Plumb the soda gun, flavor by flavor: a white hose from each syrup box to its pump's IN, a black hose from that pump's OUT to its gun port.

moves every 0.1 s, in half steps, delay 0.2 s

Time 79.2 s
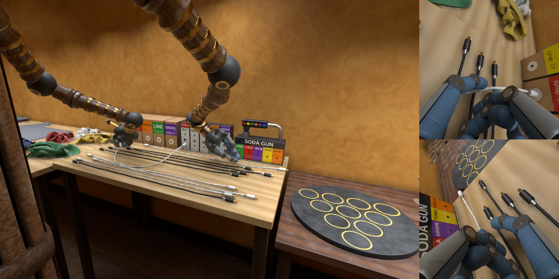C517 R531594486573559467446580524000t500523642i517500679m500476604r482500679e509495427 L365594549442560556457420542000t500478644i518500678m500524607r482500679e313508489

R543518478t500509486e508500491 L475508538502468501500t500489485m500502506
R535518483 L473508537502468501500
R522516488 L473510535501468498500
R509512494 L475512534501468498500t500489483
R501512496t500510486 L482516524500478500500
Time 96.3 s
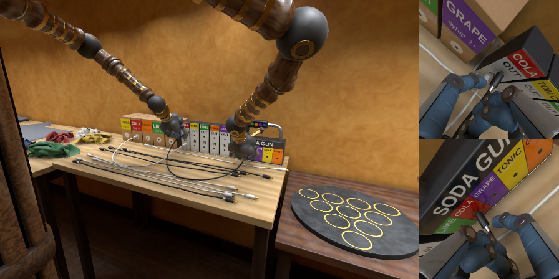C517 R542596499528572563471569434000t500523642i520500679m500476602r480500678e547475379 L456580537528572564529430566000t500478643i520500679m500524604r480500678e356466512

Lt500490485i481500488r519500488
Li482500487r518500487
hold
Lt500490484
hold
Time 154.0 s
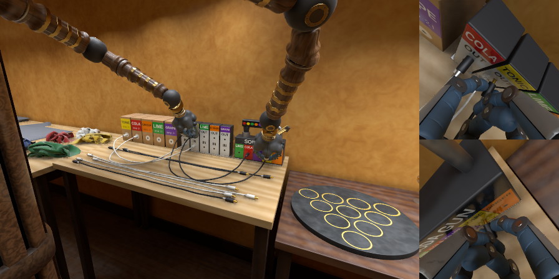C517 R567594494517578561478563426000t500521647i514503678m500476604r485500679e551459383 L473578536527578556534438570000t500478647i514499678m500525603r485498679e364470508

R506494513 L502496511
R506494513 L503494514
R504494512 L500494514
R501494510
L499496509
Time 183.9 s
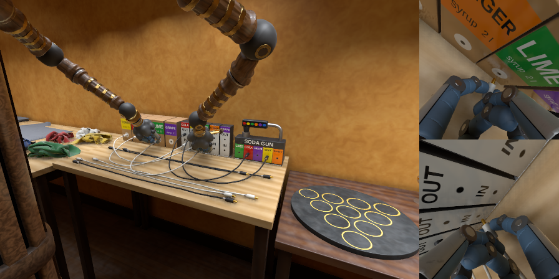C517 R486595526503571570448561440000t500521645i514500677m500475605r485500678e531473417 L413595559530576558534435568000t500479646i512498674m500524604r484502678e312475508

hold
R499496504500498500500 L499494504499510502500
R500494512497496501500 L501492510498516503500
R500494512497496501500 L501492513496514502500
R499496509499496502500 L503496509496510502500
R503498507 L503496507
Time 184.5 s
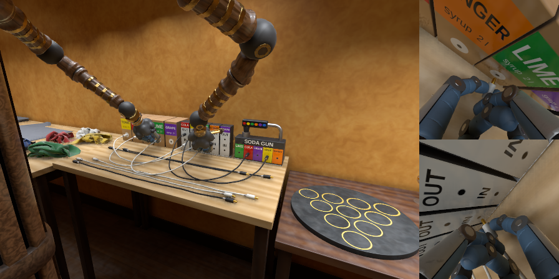C517 R486595528502572569449560438000t500521645i514500677m500475605r485500678e531471420 L413594560533577555540436566000t500479646i512498674m500525604r484502678e312470510

R504498505 L504496505500502500500
R504498505 L503496507
R503496507 L503498507
hold
hold
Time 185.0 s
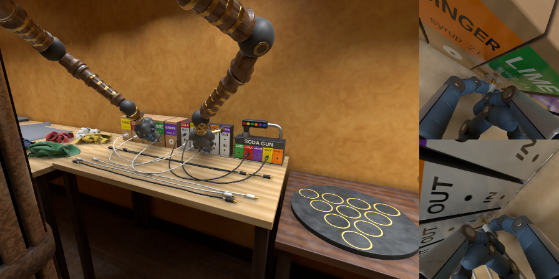C517 R487595530500572569450560438000t500521645i514501677m500475605r485501678e530470421 L414593563534578553542437565000t500479646i512497674m500524604r484501677e314468511

hold
R506496506 L502496508
R508494510 L504496512
R507494512 L504496512
R507496512 L501496513
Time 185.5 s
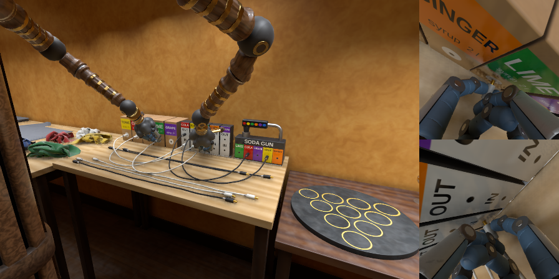C517 R487594531500573569450560437000t500521645i514503677m500475605r485503678e530469421 L415593563534578553543437565000t500479646i512495674m500525604r484499677e315468511

R505496510 L501496513
R503494509 L501496513
hold
R504494505 L500496507
R503498499 L499500502
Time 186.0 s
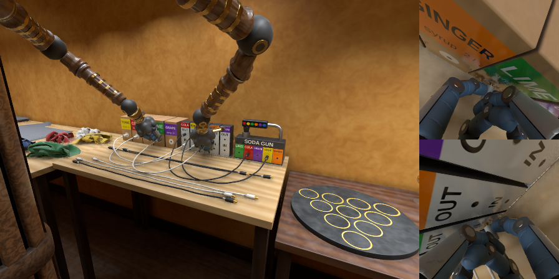C517 R488594532500573569449559437000t500521645i515505677m500475605r485504678e530469422 L415592565534578552543437565000t500479646i511494673m500524604r484498677e315467512

R501500496 L498502496
R499500494 L498502496
hold
hold
hold
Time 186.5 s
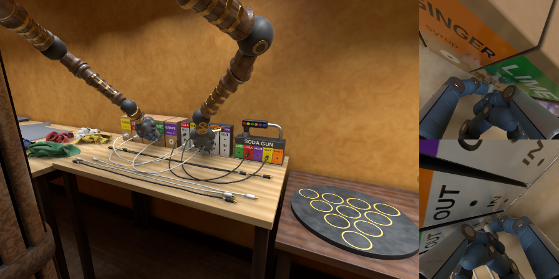C517 R487594531500573569450560437000t500520646i514503677m500475605r485502678e530469421 L415593564534578553543437565000t500479646i511496674m500525604r484500677e315467512

Li506500500r496500499
Lt500494492i509500500r491500500
R501498498 Li509500500r491500500
L499500497t500494493i509500500r492500501
Li506502503r500500501
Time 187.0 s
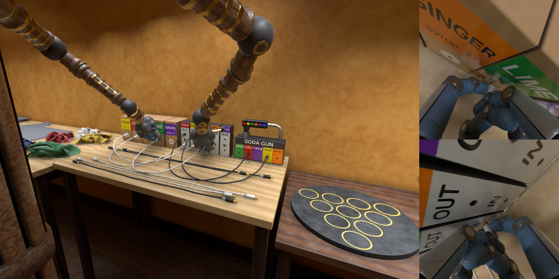C517 R487594531500572569450560438000t500521645i514503677m500475605r485502678e530470421 L415593565534578553542437565000t500479645i516496673m500525604r479500677e315468511

Lt500494494i500503503r504500501
Lt500494494i495503501r505500501
Lt500495495i495502501r504500501
Li498501502
Li500501503
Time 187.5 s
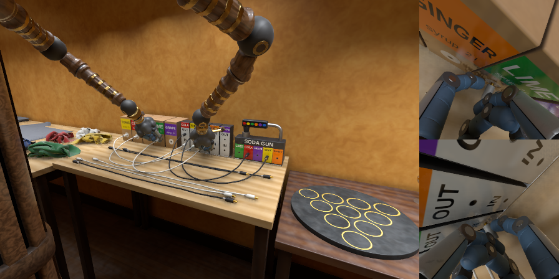C517 R487594531500572569450560438000t500521645i514503677m500475605r485502678e530470421 L415593564534578553542437565000t500479648i520499676m500525604r478500678e315468511

Lt500494493i501501502
Lt500494492
Lt500494491
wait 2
L498498496t500494494m500501508
hold
Lt500494495
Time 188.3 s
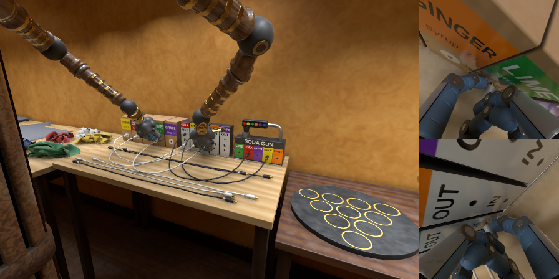C517 R488594531500572569450560438000t500521645i514503677m500475604r485502678e530470421 L415593564534578553542437565000t500479646i520500678m500525604r480500679e315468511

hold
Lt500494494
Ri509500500r491500500 Lt500494491
hold
Ri509500500r491500500
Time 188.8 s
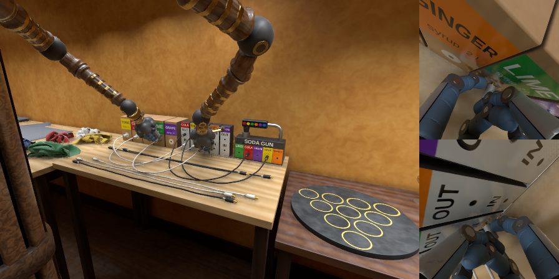C517 R488594531500572569450560438000t500521645i515503677m500475605r484502678e530470421 L415593564534578553542437565000t500479648i520500678m500524604r480500679e314468511

Rt500506494i508499501r494499501
Ri501498501r501499501
Rt500506495i497498502r504498501 Lt500495494
hold
Rt500506495i496499501 Lt500494494
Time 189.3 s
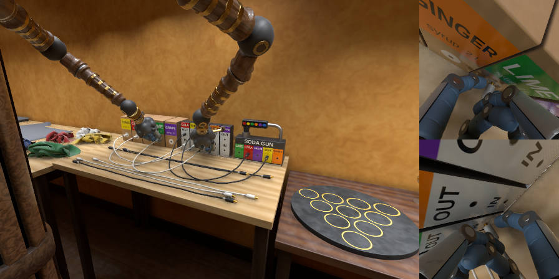C517 R488594531500572569450560438000t500521647i524501678m500475605r477501679e530470421 L415593564534578553542437565000t500479647i520500678m500525604r480500679e314468511

Lt500494494
Rt500507492 Lt500494492
Rt500513482 Lt500494491
Rt500509487
Rt500507490m500498507
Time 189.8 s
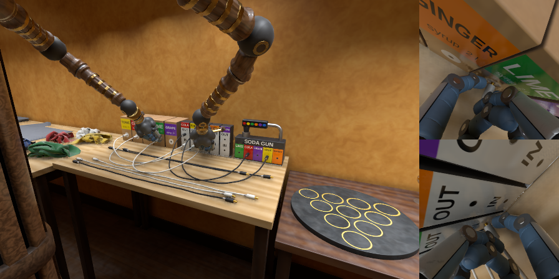C517 R488594531500572569450560438000t500521648i520500679m500476605r480500679e530470421 L415593564534578553542437565000t500479646i520500678m500524604r480500679e314468511

Rt500505492m500498507
Rt500505493 Lt500494494
R498498496t500506494 Lt500495495
Rt500506494m500499508
Rt500506494
Rt500506494
Lt500494492
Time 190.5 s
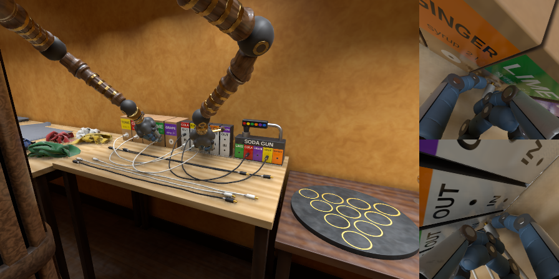C517 R487594531500572569450560438000t500521648i520500679m500475605r480500679e530470421 L415593564534578553542437565000t500479648i520500678m500524604r480500679e314468511

R499498494t500506491 L501498496t500494491
R494502484504502498500t500506490 L495502485504492498500
R488506475508506496500t500506491 L491508473508482496500
R483506467508506496500 L491510466510480495500t500494494
R485504471508506496500 L495508468510480495500
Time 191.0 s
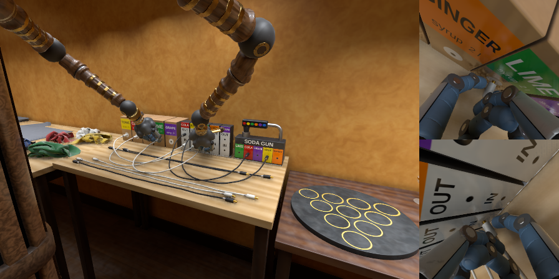C517 R486595528503571571449562440000t500521646i520500679m500476605r480500679e531473418 L414594562532576557537435566000t500479646i520500678m500525604r480500679e312473509

R490504482t500506494 L496506481508488496500t500494494
R497502493t500506494 Lt500494494
Rt500506494 L499500497
Rt500506494 Lt500494494
Lt500494491
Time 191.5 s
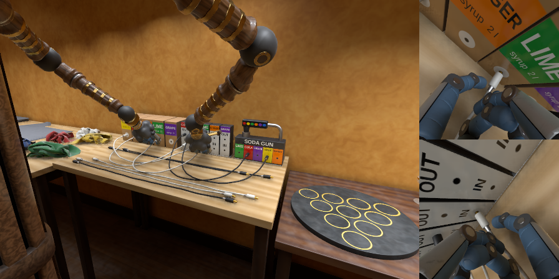C517 R484596525506568573449565444000t500521648i520500679m500475605r480500679e531478414 L413595558529572563530430565000t500479648i520500678m500524605r480500679e310480506

Rt500506491
L499498497500498500500
Rt500506491 L497500498
L495500497
Rt500506493 Lt500494494
Rt500506494
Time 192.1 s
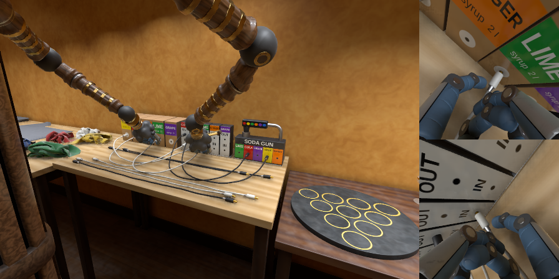C517 R485596525506568573449565444000t500521646i520500679m500476605r480500679e531478414 L412595558528572563529431566000t500479647i520500678m500525604r480500679e310481506

Lt500494494
Rt500506495 Lt500494494
Lt500494491i491500499r509500499
Li481500489r519500489
Rt500506491 Li481500489r519500489
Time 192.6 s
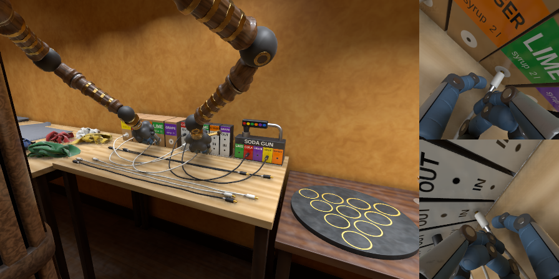C517 R484596525506568573449565444000t500521648i520500679m500476605r480500679e531478414 L412595557528572563529431566000t500479648i520500678m500524605r480500679e310481505

Rt500506490m500498507 Li481500488r519500488
Rt500506491 Li482499487r518499488
Lt500495494
Rt500506493 Lt500495495r518499487
Rt500506494
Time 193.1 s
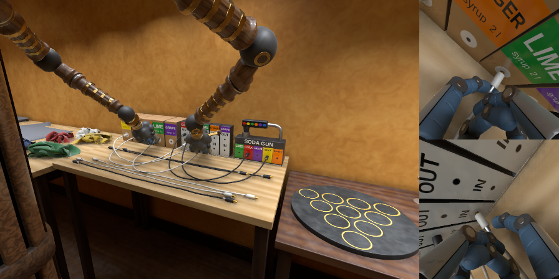C517 R485596525506568573449565444000t500521647i520500679m500476605r480500679e531478414 L412596558528572563529431566000t500478646i511501675m500525604r488500676e310481506

hold
Rt500506494 Lt500494492
hold
Rt500506491
hold
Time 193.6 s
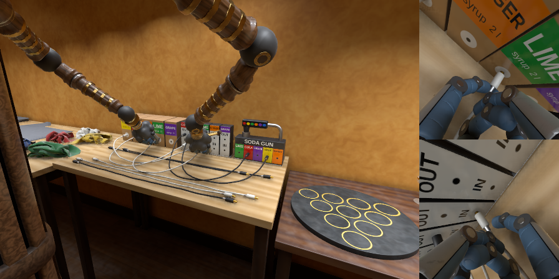C517 R485596525506568573449565444000t500521647i520500679m500476605r480500679e531478414 L412596558528572563529431566000t500478646i511500675m500524604r488500675e310481506

Ri491500499r509500499
Ri481500489r519500489
Ri481500489r519500489
Rt500506494i481500488r519500488
Ri482500488r518500488
Rt500505495i482500487
Rr518501487
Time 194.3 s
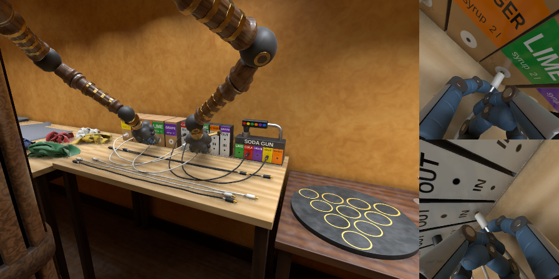C517 R485596525506568573449565443000t500521647i511500676m500475604r488500676e531478414 L412596558528572563529431566000t500479646i511500675m500524604r488500675e310481506

Rt500506491
hold
hold
hold
R502494501 L503494502
R503492509 L506492509
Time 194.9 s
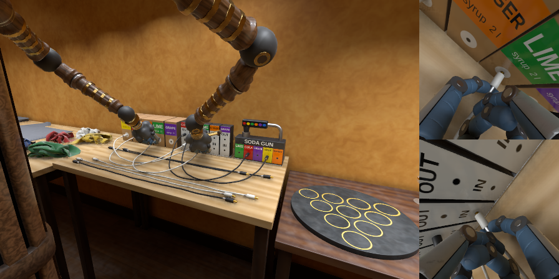C517 R485596525506568573449565443000t500521646i511500675m500476605r488500675e531478414 L412596558528572563529431566000t500478646i511500675m500525604r488500675e310481506

R507490514503500499500 L508490517
R513490520 L508490524
R517492525 L509492527
R517492528t500506495i482495488 L510492528
R517492525t500506493i483492489m500499508r517493489 L510494528
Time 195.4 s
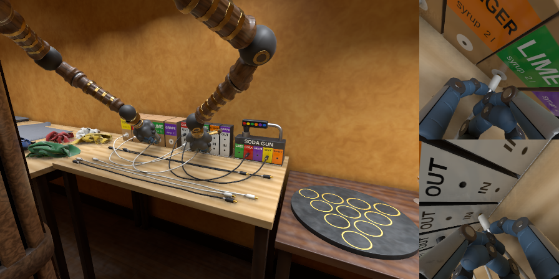C517 R485594527505568573449565443000t500521645i511506674m500476605r488506674e531477416 L413594560528572563529431566000t500478645i510493673m500524604r489493674e312479506

R518492524t500506492i482492489r518493489 L509494527
R518494524t500506492 L507494526t500495495
R517494525 L507492526
R511492519t500506494 L506492528t500495495
R510490521 L505494522
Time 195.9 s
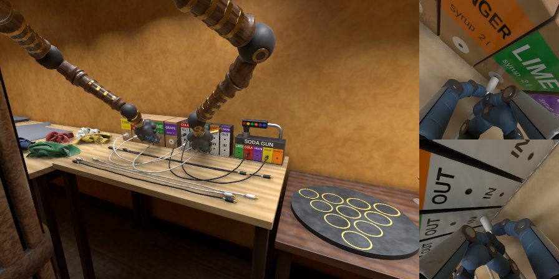C517 R486594529505568573449564443000t500521645i511510674m500475605r489510674e530475417 L414593562528573563529431567000t500479646i511490673m500525604r489490674e313478507

L503490521t500494492
R510490521
L505490522
R511490519 L506492520
R506494509 L502496508
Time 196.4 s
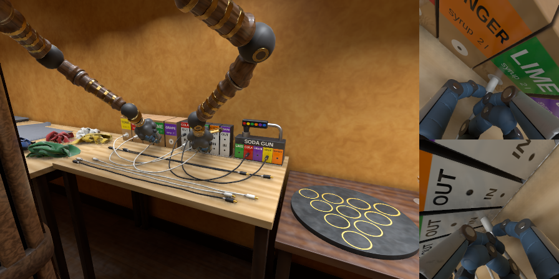C517 R486594529505569573449564443000t500521647i512511674m500476605r489511674e530475417 L414593562528573562530432567000t500478645i511488673m500524604r489488673e313478508

R499500497 L498502496
R494506487 L494506487
R490508482 L490508482
R493504486 L493504486
Rt500506493i482499488r518500488 Li482501488r518501488
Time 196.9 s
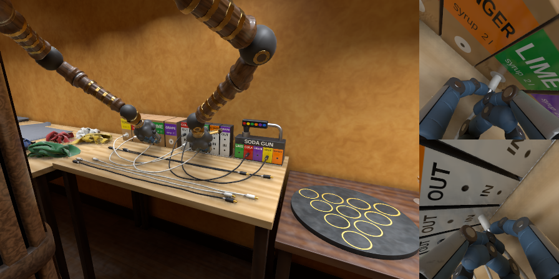C517 R485595527506568573449565444000t500521647i511502675m500476605r488502675e531477415 L413595560528572563529431566000t500479646i511497674m500525604r488497674e311480506

Rt500506494i482501488r519502488 L498496492t500494492
R497496493500500500500
Lt500494493
Rt500506491 Li504500499r497500499
Lt500494494i509500500r491500500
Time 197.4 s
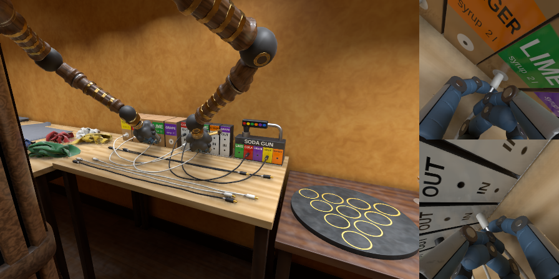C517 R485595527506568573449565444000t500521648i512501675m500476605r488501675e531478415 L413595559528572563529431566000t500479646i511499674m500525604r488499675e311480506

Lt500494494i509499500r491499500
Lt500494495i510499501r491499500
Li504500504r497500502
Li497501502r503501502
Lt500494491i493501501r507501501
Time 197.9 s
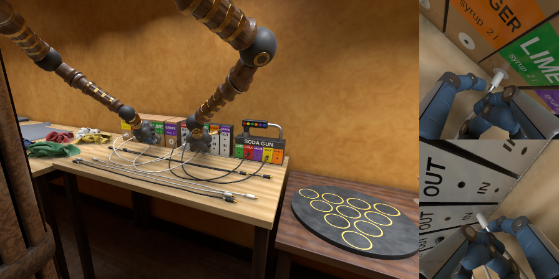C517 R485595526506568573449565444000t500521647i512501675m500475605r489501675e531478414 L413595559528572563529431566000t500479649i521499674m500524605r479499674e310480506

Lt500494490i495501501r506501501
Lt500494491i499500502r501501502
Li501500503
Lr499500502
Lt500494494
Lt500494495
